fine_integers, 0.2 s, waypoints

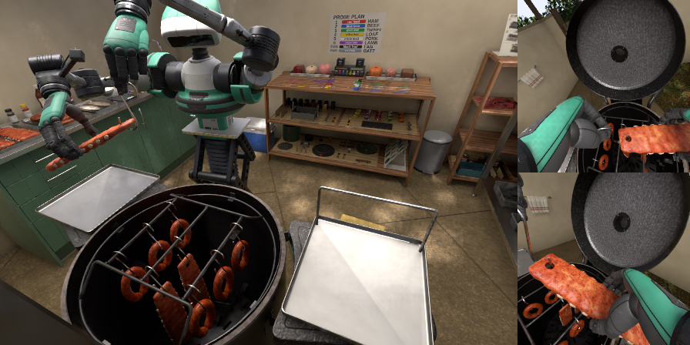R 599 -4 1291, -9 44 -89, 97 25 3, 62, tips 15 11 125, 21 88 126, 4 88 125, -12 88 122, -28 87 109. L 569 138 1425, 11 -22 -97, -88 -48 1, 0, tips 14 -43 124, 17 -51 125, 6 -44 67, -10 -41 59, -21 -40 54. Base. Camera 994 600 1566, -77 -30 -56, -33 94 -6
59938,-373,129143,-16843,-21804,-4314,6158,1525,1126,12470,2083,8768,12563,360,8801,12544,-1246,8776,12180,-2806,8667,10929,56880,13838,142546,25693,-15264,3148,0,1365,-4256,12449,1687,-5100,12528,615,-4430,6655,-988,-4142,5930,-2123,-4036,5353,0,0,0

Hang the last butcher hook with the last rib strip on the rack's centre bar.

59561,739,127053,-15876,-20479,-5525,4702,1600,4619,11669,1999,6687,12370,403,7893,12443,-1166,8296,12165,-2754,8464,10931,56843,13836,142569,25699,-15265,3150,0,1559,-4886,12264,1780,-4504,12316,667,-4435,6601,-1001,-4131,5934,-2082,-4042,5360,-5,17,1
